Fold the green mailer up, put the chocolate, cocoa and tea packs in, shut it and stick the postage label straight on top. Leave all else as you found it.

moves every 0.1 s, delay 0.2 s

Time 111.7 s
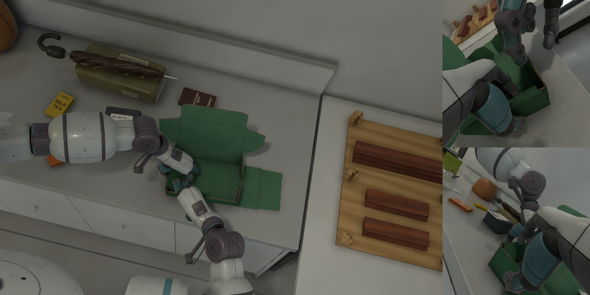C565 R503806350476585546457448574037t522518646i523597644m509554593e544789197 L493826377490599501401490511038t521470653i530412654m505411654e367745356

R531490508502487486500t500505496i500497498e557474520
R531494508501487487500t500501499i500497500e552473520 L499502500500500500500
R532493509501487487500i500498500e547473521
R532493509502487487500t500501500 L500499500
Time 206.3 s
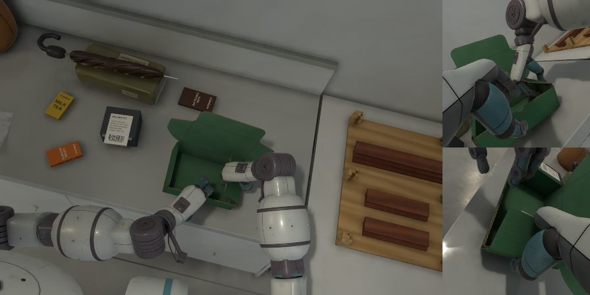C565 R543823366514599497409514539004t518543651i530563650m506572652e572783253 L508798349522592532445538426046t521475653i530407654m506409654e368786322

R499506501496501495500 L472483536490501508500e483472527
R499507501495501495500 L482489523t500498500i500501500
R498507501495501495500 L494497508497500502500t501492499i500505499m500503499
R499507501495501495500 Lt500501500i500499500m499500500
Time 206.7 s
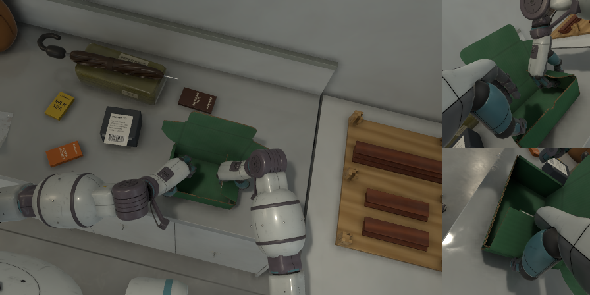C565 R542823367522597494411523539004t518544651i529564650m506572652e573782256 L495790362513597519441522423041t521473653i530412654m506412654e361775332

R500507501495501495500 Lt500496500i500503500m500501500
L501502501t500503501i500498501m500498501
hold
Rt505529488i500490495m501496499 Lt500502500m500499500
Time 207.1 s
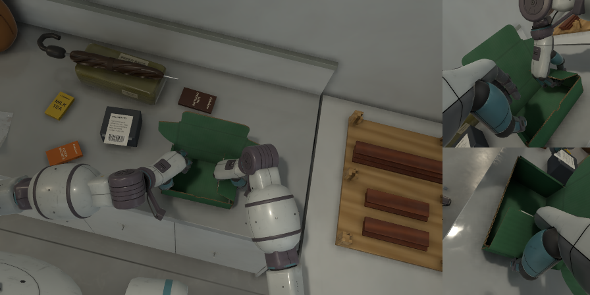C565 R541824367530595491413531538004t518544651i529564650m506572652e573782259 L494789362512598517441521422037t522470653i530413654m506413654e361775332

hold
hold
R501506500
L501502501
L501503502
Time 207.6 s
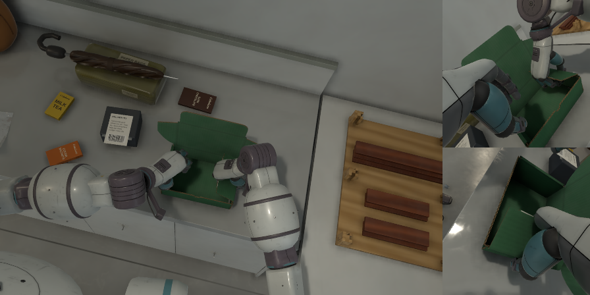C565 R541824367531595491413532538004t518544651i529564650m507572652e573782259 L494789363512598517441521422040t522472653i530412655m506412654e361775332

hold
Rt504529488
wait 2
R502505500 L512508519495495503500t500497500i500504500m500503500
R502505500497501502500 L523517537490490506500t500495500i500505500m500505500
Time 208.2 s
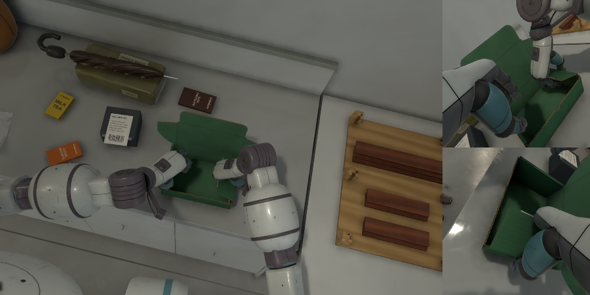C565 R541824367531595491413532538004t517544651i529564650m507572652e573782259 L494790363512598517441521422040t522472653i530412655m506412654e361775332

R503504501497501503500 L527527541488488508500t500497500i500503500m500501500e546497513
R503503500 L522536533489489507500t501488498i500508498m500504499e539500507
R502502500498500503500 L513545519493493504500t500499500i500501500m500502500e522507496
R501502500498500503500t503522492i500492496m500498499 L504552507t500496499i500504499e505513487
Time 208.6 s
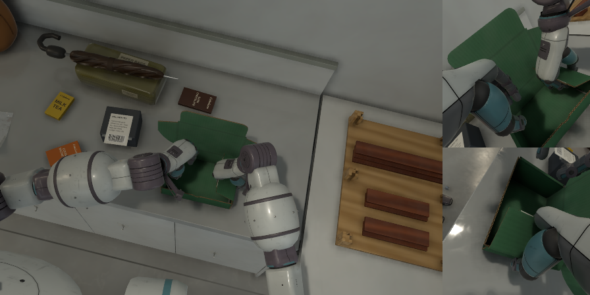C565 R542823367529595490413531538004t517544651i529564650m507572652e573782260 L502798376502600504450505413032t522468653i530416655m506415654e378774337

R502501500498500504500t501508498i500497499m500499500 L500554501t499504501i500497501e497515484
R502500499499499505500t500499500i500501500m500501500 L499553500e496515484
R502500498500499506500 L500540500m500499500e497511487
R503499499501499506500t500501499m500502500 L500524499e499506492
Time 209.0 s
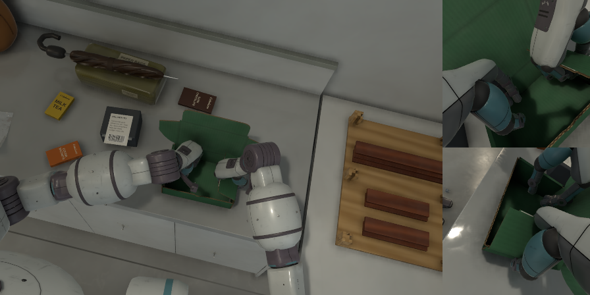C565 R542823367526596490411528537006t517542652i529565651m507572652e573782259 L504819379500600500454500411026t522465653i530419654m506417654e379780331

R503498499502498505500t500501499i500500499m500502500 L500515500t500501500
R502499498502498505500t500499499i500502499m500504500 L499516499
R503499498501498505500t502494501i500510502m500508501 L499516499i500499500
R503500500501498505500t504488501i501519503m500511501 L499516499
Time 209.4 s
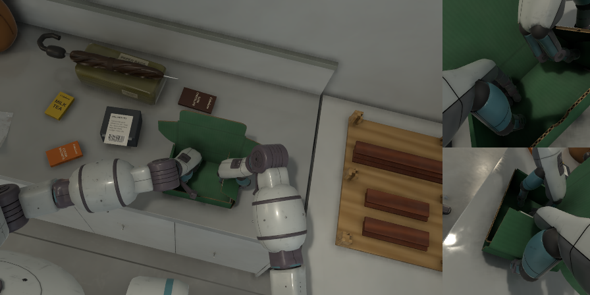C565 R543822367518598493409520536010t516540651i529567651m507574652e573782257 L504827380501600501454501411029t521467653i530418655m506417654e379781329

R503499501502498505500t504485502i501520504m499513502 Lt500501501
R503498502502498505500t503487501i501517502m499513501e497503497 L499516499m499499500
R503497501502498505500t502486501i500513501m499513501 Li501499500
R503497501502498505500t502488500i500510500m500510500
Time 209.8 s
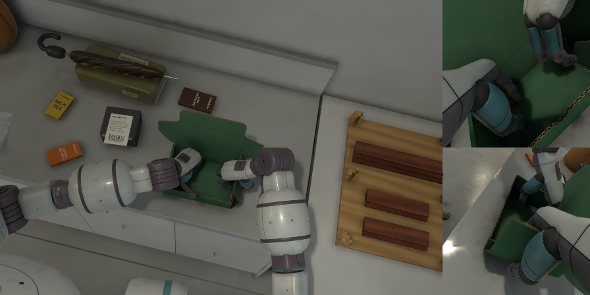C565 R543821366511599496407512534040t520527653i530587654m506587654e573782255 L504827379501600500454501411029t521467653i529417654m506417654e379781329

R504497501502498506500t500494500 Lt501502501
R504497502501498506500t500499500 Lm500500501
R504497502501498505500 Lt501500500
R503497502502498505500 Lt501496500i500502500m501501500
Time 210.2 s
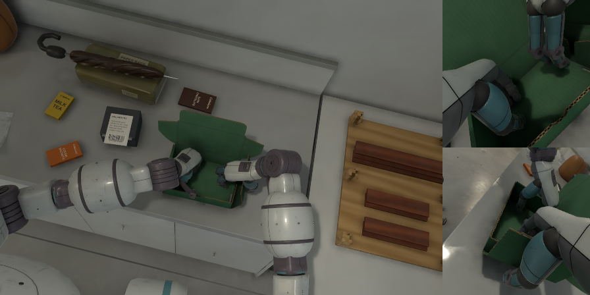C565 R544820366503600499405503531063t522515653i530599654m506599654e572783254 L504827379501600500454500411029t521466653i530416654m505416654e379781329

R502497501502498505500t500501500 Lt501493499i500504499m501502499
R503494501502499505500
R503480502 Lt501494499
R502466502500500502500 L499516501501499501500i500501500
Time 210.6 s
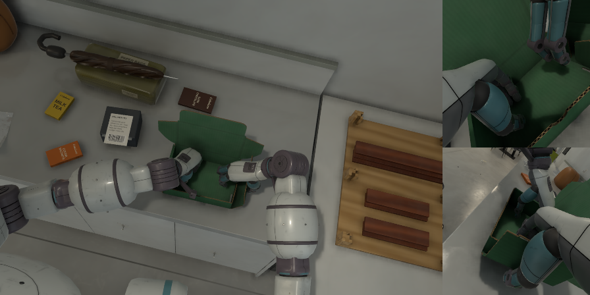C565 R544818366495600501404495528062t522516653i530599654m506599654e572783254 L504827379501600500454500411027t520465652i530417654m506418654e379781329

R503459502501502503500 Lt502497500
R503463500502505505500t500502500i500498500m500499500e502499497
R507468498504509508500t500501500i500495500m500495500e496505490 Li500499501
R513473497506511511500 Lt502497500m500500501
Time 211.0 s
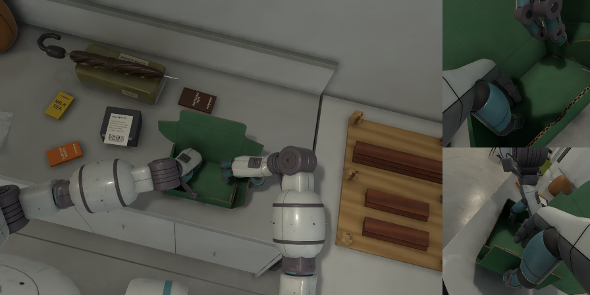C565 R545804366491600504405490530062t522516653i530599654m506599654e575781254 L504827379500600499454499411025t520465652i530420653m506419653e379781329

R523483496507512513500i501500500m500499500 Lt502498500i500498501
R530495494506512513500t500510500i500496500m500499500 Lt502499500
R533507493506512512500t500501500i500499500m500499500 Lm500499500
R531515493506512512500t500503500i500498500m500498500 Lt502500501i500497501
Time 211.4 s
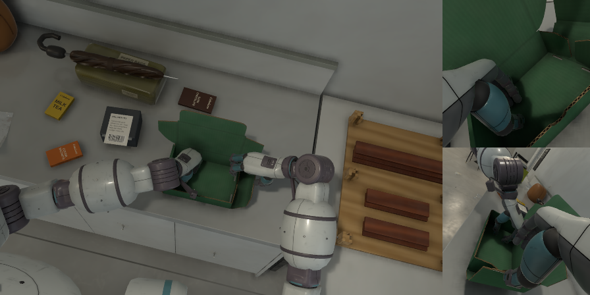C565 R551793365477596515414473543058t522517653i530596654m506595654e571784246 L504827379501600499454500411025t520465652i530421654m506419654e379782329

R526524494507513512500t500506499i500496500m500497500
R520527496506512511500t501517497i500490498m500495499
R511521498504508507500t499500500i500501500m500500501
R505509501501503502500t499495501m500502501 Lt502501501
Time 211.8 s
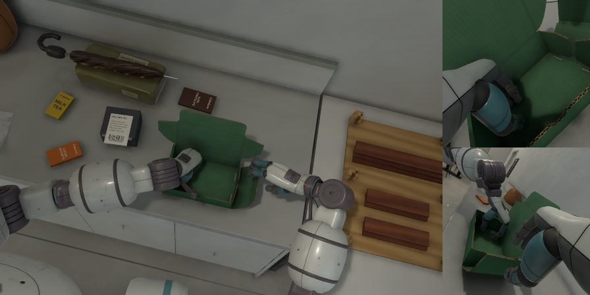C565 R563799362464589529430454554047t522525653i530591654m506593654e561791237 L504827379500600499454500411026t520465652i530421654m506418654e379782329

hold
Rm500501500 Li500496501m500499501
R503501501
R514498497
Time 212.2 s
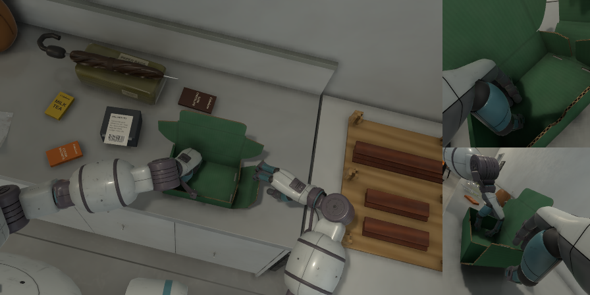C565 R564802362462587532434450556049t521524653i530593654m506593655e560792236 L504827379500600499454499411026t520465653i530421654m506418654e379781329

R525496492499500499500
R529502490
R524511492499499499500 L498516500
R508521498498500499500
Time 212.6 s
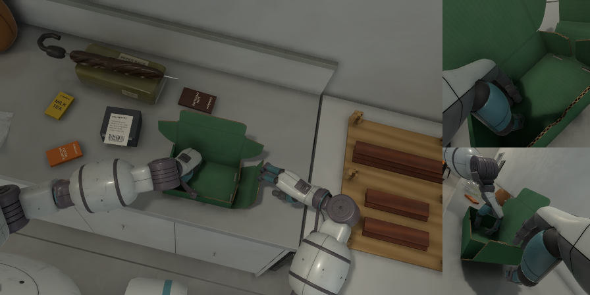C565 R571801359463587532434451556050t521523653i530593654m506593655e564790235 L504827379500600499454500411026t520465653i530420654m506418654e379781329

R491525504498500499500
R480518509e485510502
R478507512501500500500e485510505
R476502514502500501500e487508505
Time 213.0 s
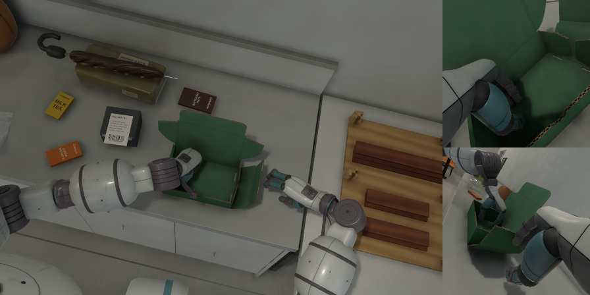C565 R572809358463588530433453557050t521523653i530593654m506593655e561791235 L504827379500600500454500411026t520465653i530420654m506418654e379782329

R476504512501500502500
R478506510501497502500
R480510508501494502500
R482511508501493501500
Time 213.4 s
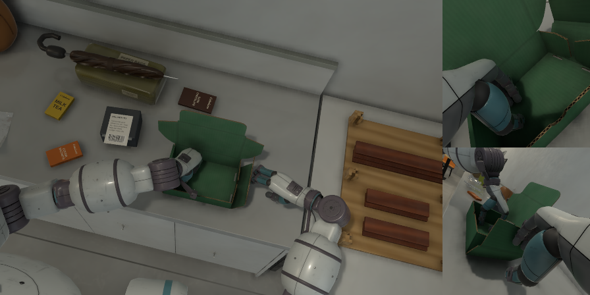C565 R562810362462587531433450556050t521523653i530593654m506593655e556794237 L504827379500600500454500411026t520465653i530420654m506418654e379781329

R481510508501492501500
R476506509501488501500
R473503509500485502500t501502500i500499501m500498500
R477503508499485500500t501503500i500501501
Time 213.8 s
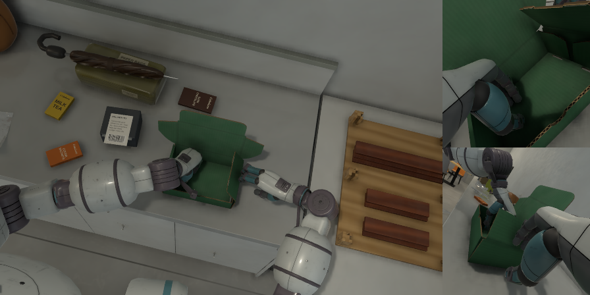C565 R553813365457586529428448547049t521523653i530592654m506593655e555795242 L504827379500600500454500411026t520465653i530420654m506418654e379781329

R484505507498488497500t501507499i500498500m500497499
R487505506497490495500t500501500i500498500m500499500
R488506506497491495500t500501500i500498500m500499500
R493509505496492491500m500501501
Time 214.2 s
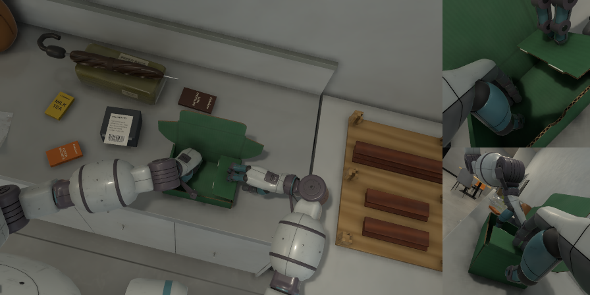C565 R544814367453586519420450532043t522527653i530591655m506590654e558793250 L504827379500600500454500411026t520465653i530420654m506418654e379781329

R497512505495494486500t500505499i500496499m500499500
R498514505494495484500i500497499
R498515504494496484500
R499519504495498484500t500503500i500498500m500498500
